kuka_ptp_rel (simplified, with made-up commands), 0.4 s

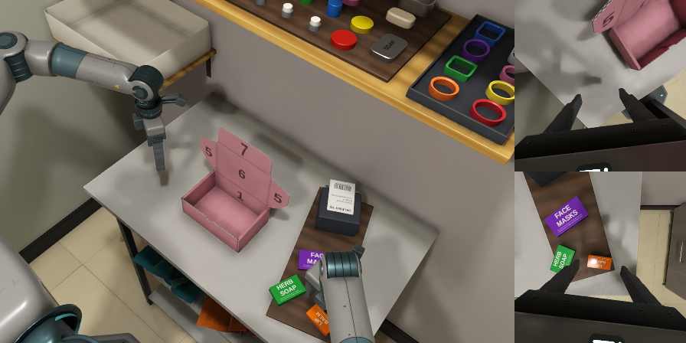R joints 93 72 -100 111 -97 78 -131, 546 -456 96, 11 -2 -99, -15 -99 0, 99. L joints 96 37 -97 103 -84 86 -144, 590 180 147, -5 -1 -100, -49 -87 3, 90. Torso joints 681. Base. Camera 88 -530 1142, 51 35 -78, 62 -78 6

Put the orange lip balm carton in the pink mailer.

R: PTP_REL {A1 -5.93, A2 -1.37, A3 -1.44, A4 -1.82, A5 -4.49, A6 -5.85, A7 1.19}
R: GRIP(92.9)
L: PTP_REL {A1 0.02, A2 0.06, A3 0.01, A4 0.13, A5 -0.02, A6 -0.01, A7 0.07}
